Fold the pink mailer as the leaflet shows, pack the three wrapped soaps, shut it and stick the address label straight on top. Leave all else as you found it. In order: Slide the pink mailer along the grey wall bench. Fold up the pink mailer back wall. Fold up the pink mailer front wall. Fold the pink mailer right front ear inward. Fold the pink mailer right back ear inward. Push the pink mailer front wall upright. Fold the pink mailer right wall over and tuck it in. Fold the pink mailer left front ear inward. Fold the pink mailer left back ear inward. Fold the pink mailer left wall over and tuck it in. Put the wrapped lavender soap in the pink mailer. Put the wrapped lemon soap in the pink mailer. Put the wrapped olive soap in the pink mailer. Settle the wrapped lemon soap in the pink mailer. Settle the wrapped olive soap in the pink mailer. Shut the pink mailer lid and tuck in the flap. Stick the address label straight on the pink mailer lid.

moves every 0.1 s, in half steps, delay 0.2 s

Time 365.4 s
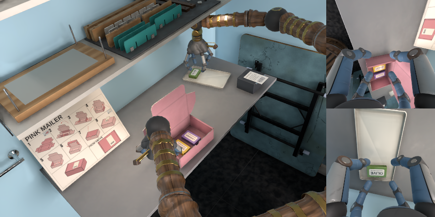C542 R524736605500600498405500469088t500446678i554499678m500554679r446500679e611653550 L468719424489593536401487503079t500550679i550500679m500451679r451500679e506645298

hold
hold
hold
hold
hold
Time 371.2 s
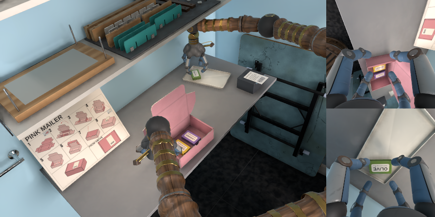C542 R522740605500600500437500423090t500445679i555500679m500554679r446500679e611655550 L468719424489593536401487503079t500550679i550500679m500451679r451500679e506645298

R501498497t500501500i499500500m500499500
R501510497500498500500
R503522496500496500500
R503528496500496500500
R502528499
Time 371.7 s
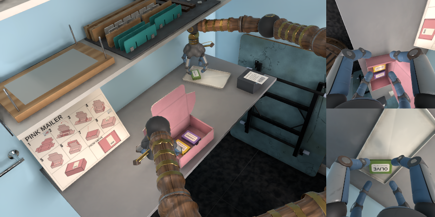C542 R521742605500600500437500422088t500446679i554500679m500554679r446500679e610656549 L468719424489593536401487503079t500550679i550500679m500451679r451500679e506645298

R502524499500498500500
R503520496
R507512496
R510502497
R511496499
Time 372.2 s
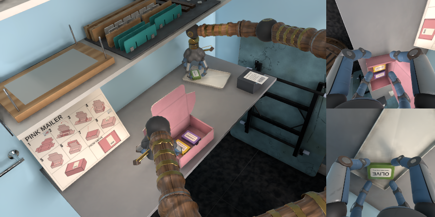C542 R522750605500600500439500421088t500446679i554500679m500554679r446500679e608660548 L468719424489593536401487503079t500550679i550500679m500451679r451500679e506645298

R511496499
R512496498
R512496498
R505498497r501500500
R498498497
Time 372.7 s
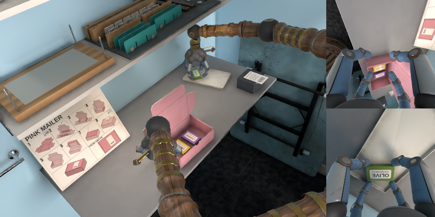C542 R524750606500600500439500421088t500446679i554500679m500554679r446500679e611660549 L468719424489593536401487503079t500550679i550500679m500451679r451500679e506645298

R497498495
hold
hold
hold
hold
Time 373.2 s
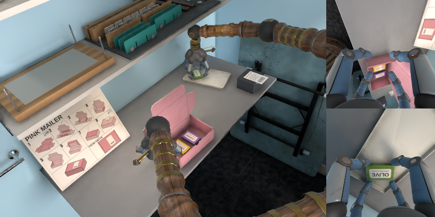C542 R524750606500600500439500421088t500446679i554500679m500554679r446500679e611660549 L469719424489593536401487503079t500550679i550500679m500451679r451500679e506645298

hold
R503496498
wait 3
R503498496
R503500496
R503502496
R501502497
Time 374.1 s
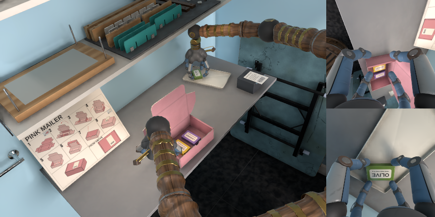C542 R524750606500600500439500421088t500446679i554500679m500554679r446500679e611661549 L468719424489593536401487503079t500550679i550500679m500451679r451500679e506645298

R501500497
R503498496
Rt500503500i497500500m500497500r503500500
Rt500509500i491500500m500492500r508500500
Rt500512500i488500500m500488500r512500500
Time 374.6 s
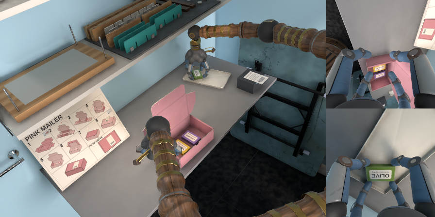C542 R524751606500600500439500421088t500446679i554500679m500553679r447500679e610661549 L468719424489593536401487503079t500550679i550500679m500451679r451500679e506645298

Ri496500500m500492500r499500500
Rt500503498i494501498m501494498r506499498
Rt500507496i488502495m502487495r514498495
Rt500511495i483502493m502482493r520497493
Ri484503494r518497494
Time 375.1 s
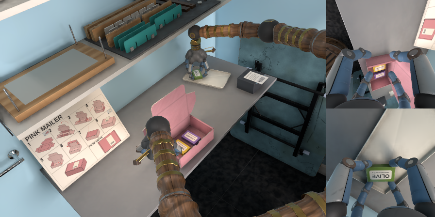C542 R524751606500600500439500421076t500453679i548499679m499548679r450502679e610661549 L468719424489593536401487503079t500550679i550500679m500451679r451500679e506645298

Rm503484494
Rr517496495
Ri486505495m504485495r516495495
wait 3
R503494496i486506495m505485495r516494495
R503486496
R503476496
R503466496i486507495m506485495r516493495
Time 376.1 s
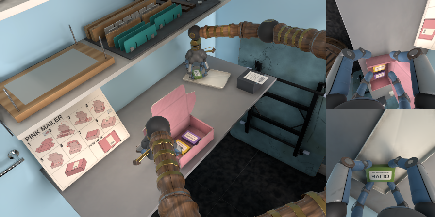C542 R524751606500600500439500421073t500453678i546498678m498546678r453502678e611661549 L468719424489593536401487503079t500550679i550500679m500451679r451500679e506645298

R501460497
R501472497
R503488496i486508495r516492494
Re482496496
hold
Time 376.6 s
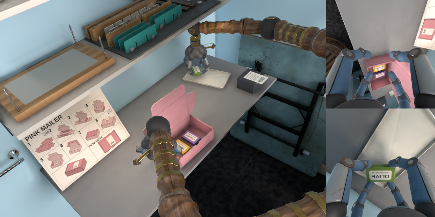C542 R524744606500600500439500421073t500453678i546498678m498546678r453502678e612658550 L469719424489593536401487503079t500550679i550500679m500451679r451500679e506645298

Rm507485495r516491495
R505490493
R520464478
R535440460500498500500
R547444441500494500500i486509495m508485495r516490494e575480522
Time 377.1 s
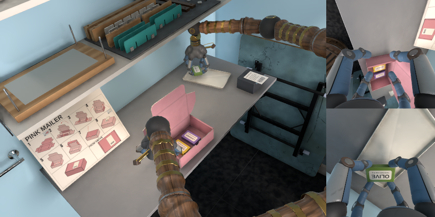C542 R525743605500600500439500421073t500453678i546498678m498546678r452501678e616656552 L468719424489593536401487503079t500550679i550500679m500451679r451500679e506645298

R555464426498492501500e581488518
R558480415498490501500e579500513
R557488410497488499500e573506507
R558492408497488499500e566506504
R558492408497488499500i486510495m509485494r516489494e564506500
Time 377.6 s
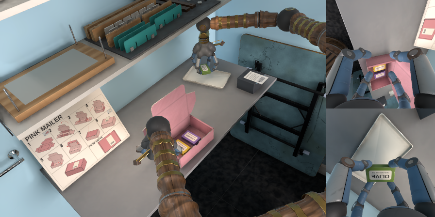C542 R538733587499600501444501417073t500453678i546499678m498546678r453501678e641653556 L469719424489593536401487503079t500550679i550500679m500451679r451500679e506645298

R556490409497488499500e556506498
R553490406497488499500e546508497
R539492402497488499500e530508497
R521492399497488499500m510485495e511504499
R506492396496488497500e491504500
